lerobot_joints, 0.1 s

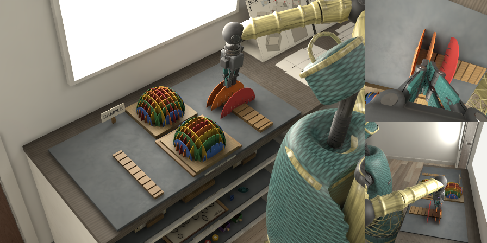R joints 124 44 60 112 111 78 -34, 678 -176 878, -1 0 -100, -100 -5 1, 2. Torso joints 451. Base. Camera -450 907 2063, 59 -44 -67, -60 -80 0
{"j1.pos": 123.7, "j2.pos": 44.4, "j3.pos": 60.4, "j4.pos": 112.0, "j5.pos": 110.6, "j6.pos": 77.7, "j7.pos": -33.7, "grip.pos": 1, "t1.pos": 451.2, "forward.pos": 0.0, "left.pos": 0.0, "turn_left.pos": 0.0}

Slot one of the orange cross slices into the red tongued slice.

{"j1.pos": 124.6, "j2.pos": 44.0, "j3.pos": 61.0, "j4.pos": 111.4, "j5.pos": 111.9, "j6.pos": 78.8, "j7.pos": -34.0, "grip.pos": 0, "t1.pos": 451.4, "forward.pos": 0.0, "left.pos": 0.0, "turn_left.pos": 0.0}
